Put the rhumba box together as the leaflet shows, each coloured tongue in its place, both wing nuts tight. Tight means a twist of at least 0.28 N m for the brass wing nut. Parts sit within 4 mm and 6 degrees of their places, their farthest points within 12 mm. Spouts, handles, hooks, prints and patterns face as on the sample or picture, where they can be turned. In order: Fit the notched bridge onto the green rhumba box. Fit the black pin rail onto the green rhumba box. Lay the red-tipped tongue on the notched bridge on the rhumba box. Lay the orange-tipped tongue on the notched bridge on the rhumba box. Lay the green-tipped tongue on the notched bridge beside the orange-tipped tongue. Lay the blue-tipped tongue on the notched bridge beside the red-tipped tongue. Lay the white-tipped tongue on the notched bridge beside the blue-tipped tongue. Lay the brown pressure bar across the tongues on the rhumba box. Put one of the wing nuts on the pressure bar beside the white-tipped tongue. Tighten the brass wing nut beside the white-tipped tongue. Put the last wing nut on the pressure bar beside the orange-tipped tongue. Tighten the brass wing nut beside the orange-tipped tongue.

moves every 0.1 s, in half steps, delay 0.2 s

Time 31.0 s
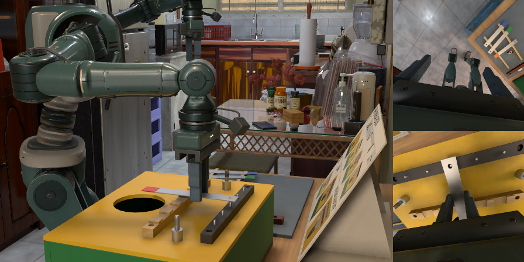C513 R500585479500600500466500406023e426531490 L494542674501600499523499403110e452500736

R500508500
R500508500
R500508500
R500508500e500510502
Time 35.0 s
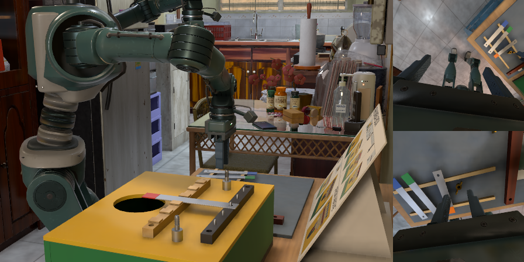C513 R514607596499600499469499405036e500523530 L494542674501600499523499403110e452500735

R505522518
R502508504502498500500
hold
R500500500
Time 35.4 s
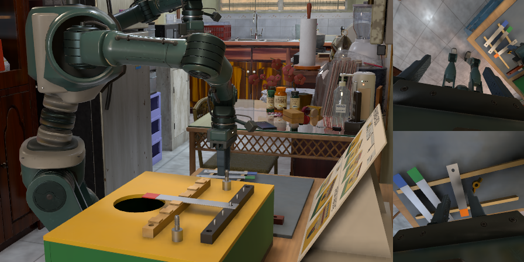C513 R515613602499600500469500405036e503526536 L494542674501600499523499403110e452500735

R500502500
R500516500
R500536500500500498500
R500544500
R502540500
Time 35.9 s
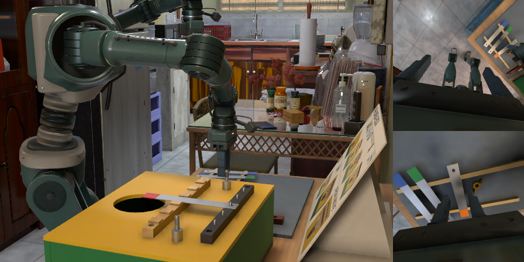C513 R515614602499600500470500405036e503527536 L494542674501600499523499403110e452500735

R502524500
hold
R500500500
R500500500500500500479
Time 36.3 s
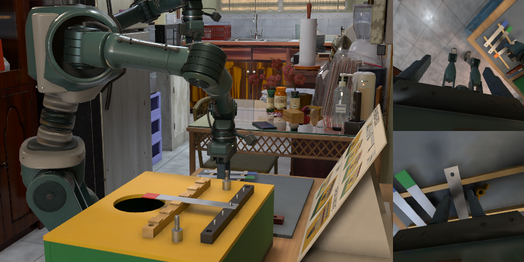C513 R515622602500600500470500405036e503531538 L494542674501600499523499403110e452500735

hold
hold
hold
hold
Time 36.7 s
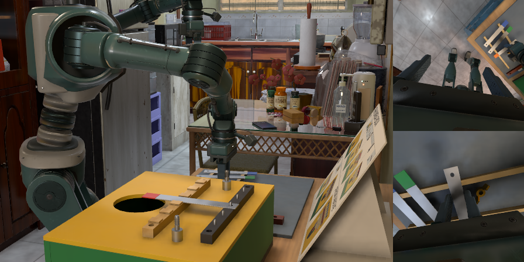C513 R515622602500600500470500405024e503531538 L494542674501600499523499403110e452500735

hold
R500478500500500500490
R500454496
R498428478
R494410454e475448440
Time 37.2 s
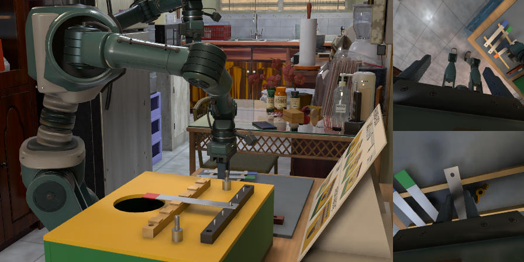C513 R515621602500600500470500405023e503530537 L494542674501600499523499403110e452500735

R490408425e455446417 Le500500500
R486418403500502502500
R485432387
R484442381
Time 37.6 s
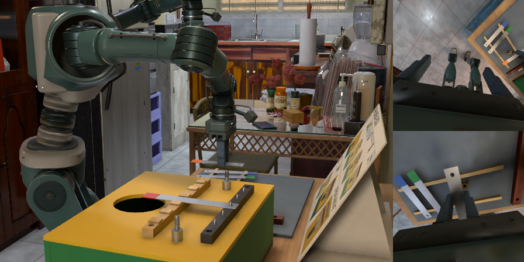C513 R514603592501600500470501405023e497520525 L494542674501600499523499403110e452500735

R484450377
R486456373
R486462371498502500500
R484466371
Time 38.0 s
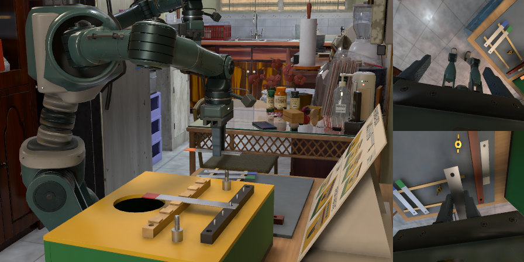C513 R510588563500600501469501405023e468519498 L494542674501600499523499403110e452500735

R483470369
R485472369
R485476367e411534487
R483480365498502500500e421536494
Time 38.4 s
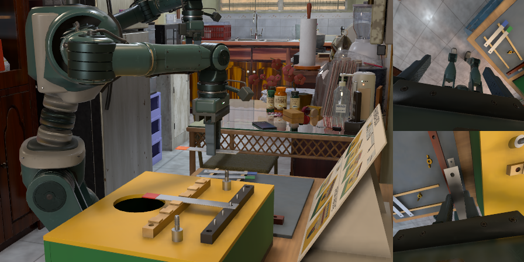C513 R507581539501600501468501405023e449524491 L494542674501600499523499403110e452500735

R483484363e438524499
R483486365e456516502
R483490363e470512502
R485496363498502500500e478506502
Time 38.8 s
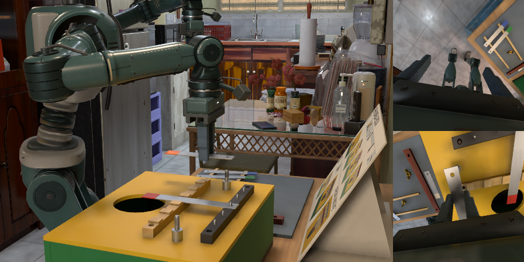C513 R503576510501600500467501405023e431531489 L494542674501600499523499403110e452500735

R485502365e490500501
R483510365e498498500
R484526375e508496499
R487538393e514496499
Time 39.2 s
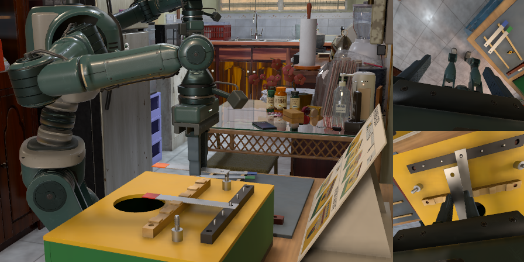C513 R499575480501600500467501406023e426533490 L494542674501600499523499403110e452500735

R492540430
R497538466
R501522486
R500506496
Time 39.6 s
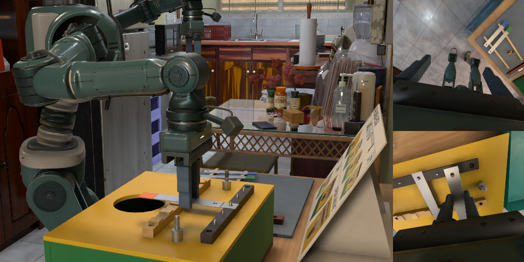C513 R496583458501600500467501406023e428532490 L494542674501600499523499403110e452500735

hold
hold
R500500500
R500504500
R500508500
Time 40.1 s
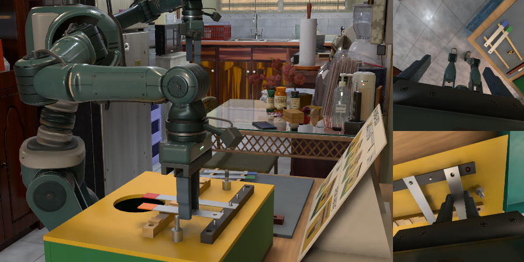C513 R496585457501600500467500406023e428532490 L494542674501600499523499403110e452500735

R500508500
R500508500
R500508500
R500508500
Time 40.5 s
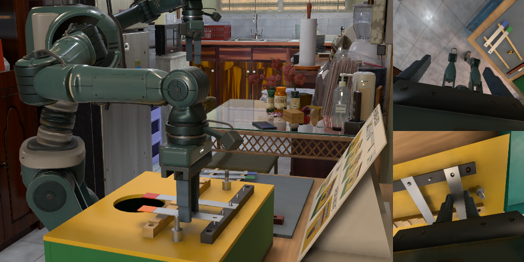C513 R496587457501600500467500406023e428532490 L494542674501600499523499403110e452500735

R500508500
R500508500
hold
hold
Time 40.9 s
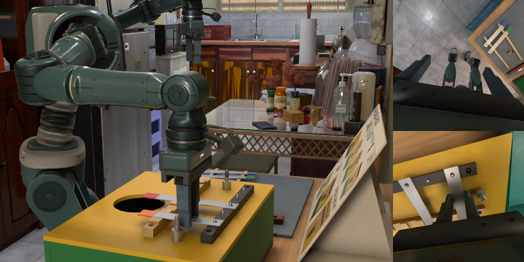C513 R496589457501600500467500406023e428532490 L494542674501600499523499403110e452500735

R500504500500500500510
R500504500500500500508
hold
hold
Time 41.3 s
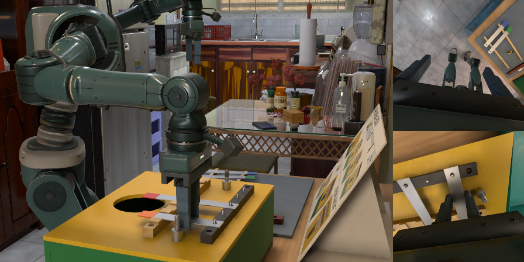C513 R496589457500600500467500406030e428532490 L494542674501600499523499403110e452500735

R500488502
R500468504
R502456528500496500500
R505452564500488502500e488504501
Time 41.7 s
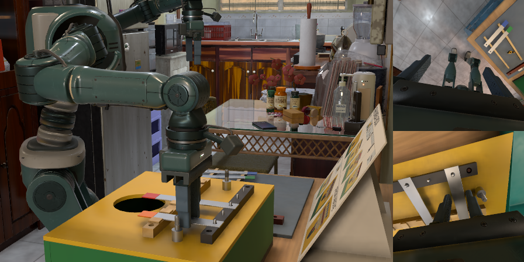C513 R496587457501600500467500406031e428532490 L494542674501600499523499403110e452500735

R510458596500474502505e486506501
R511474617500458500500e490504501
R510490624500442500500e492502501
R512498621502428500500e502498500
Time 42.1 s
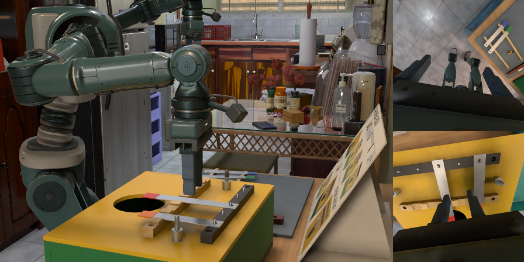C513 R498578473500600499481499402036e426532490 L494542674501600499523499403110e452500735

R511504617502422502500e514498499
R513508617502420500500e524494498
R511510615502420500500e530492498
R509512616502420502500
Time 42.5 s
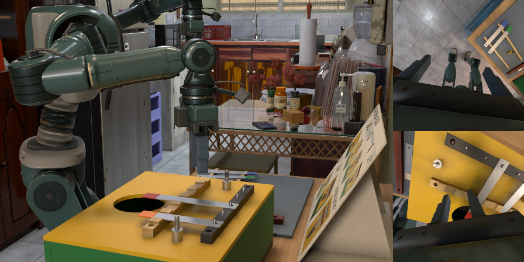C513 R501578503501600499541499409036e427532490 L494542674501600499523499403110e452500735

R511514613502420500500
R511516611500420500500
R511516613500420500500
R511518613502422502500
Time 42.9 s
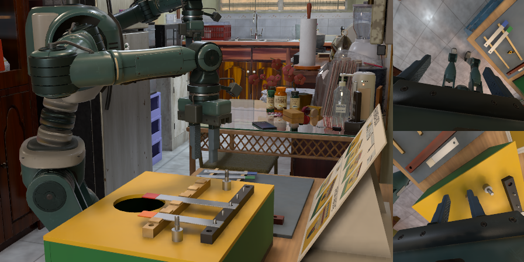C513 R503581528501600499587499450036e439527489 L494542674501600499523499403110e452500735

R509520612502422502500
R511520611502420500500
R511522611502420500500e602470546
R511524611502422500500
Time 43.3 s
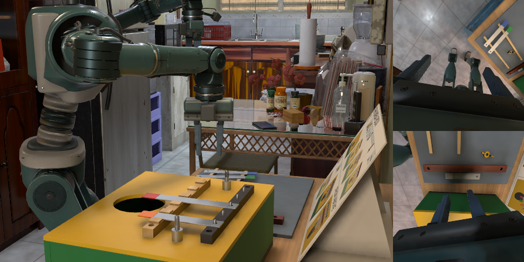C513 R505584550500600500600500501036e454523492 L494542674501600499523499403110e452500735

R513524609502424500500
R511528609500422500500
R511530609502420498500
R511532609502422500500
